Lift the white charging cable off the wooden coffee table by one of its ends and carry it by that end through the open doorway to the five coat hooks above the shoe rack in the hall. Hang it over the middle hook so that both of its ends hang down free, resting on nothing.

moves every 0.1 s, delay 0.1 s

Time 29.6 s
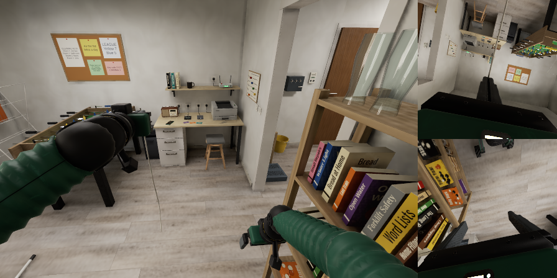C528 R545662346497594534400500491110e548556254 L449544370491516598400500490003e421560235 E495527

B519498496
B514498497
B508499498
hold
B503501499
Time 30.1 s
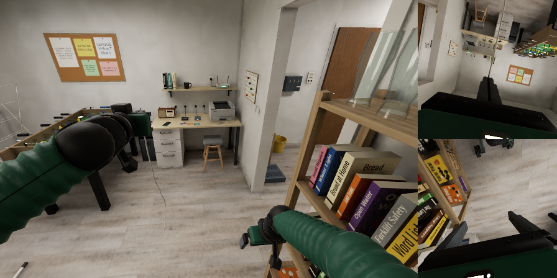C528 R544662345497594534400500491110e548556255 L449544370491516598400500490003e421560237 E495527

B509502498
B515503496
B521504494
B527505493
B532507492
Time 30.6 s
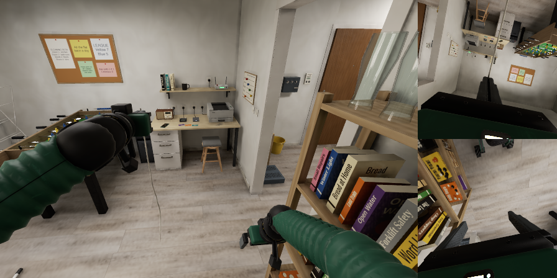C528 R544662346497594534400500491110e548556256 L449544371491515598400500490003e421560237 E495527

B537508490
B542508489
B546509488
B551510487
B555510485
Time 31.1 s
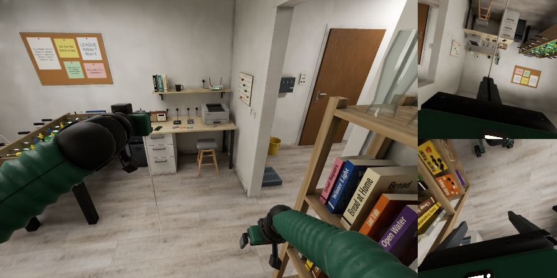C528 R544662346497594534400500491110e548556257 L449544371491515598400500490003e421560239 E495527

B558511484
B561512484
B564512483
R500499499 B566512483
B568513482
